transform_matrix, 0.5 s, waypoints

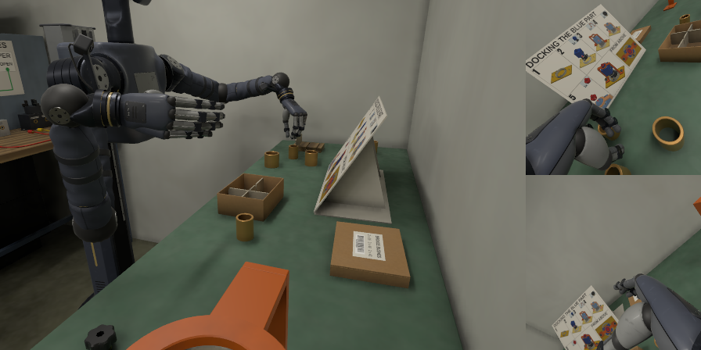R 393 -327 302, 54 84 -10, 84 -54 -5, 96, tips 15 -12 123, 21 106 124, 4 106 125, -13 107 122, -28 104 102. L 523 294 111, -6 -11 -99, -74 67 -3, 18, tips 15 -30 124, 23 -63 125, 6 -64 125, -10 -40 66, -21 -39 60. Base. Camera 620 -928 385, -16 93 -34, 99 17 -1
right matrix: 0.095 0.839 0.536 0.393 0.057 -0.542 0.839 -0.327 0.994 -0.049 -0.099 0.302; gripper: 0.096; thumb: 0.015 -0.012 0.123; index: 0.021 0.106 0.124; middle: 0.004 0.106 0.125; ring: -0.013 0.107 0.122; little: -0.028 0.104 0.102
left matrix: -0.667 -0.742 -0.064 0.523 -0.734 0.669 -0.113 0.294 0.127 -0.029 -0.992 0.111; gripper: 0.018; thumb: 0.015 -0.030 0.124; index: 0.023 -0.063 0.125; middle: 0.006 -0.064 0.125; ring: -0.010 -0.040 0.066; little: -0.021 -0.039 0.060
base: 0.000 0.000 0.000

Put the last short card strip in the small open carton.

right matrix: 0.095 0.839 0.536 0.393 0.057 -0.542 0.838 -0.327 0.994 -0.049 -0.099 0.302
left matrix: -0.274 -0.961 -0.030 0.543 -0.951 0.276 -0.137 0.488 0.139 -0.009 -0.990 0.101; thumb: 0.015 -0.031 0.124; index: 0.023 -0.062 0.125; middle: 0.006 -0.063 0.125
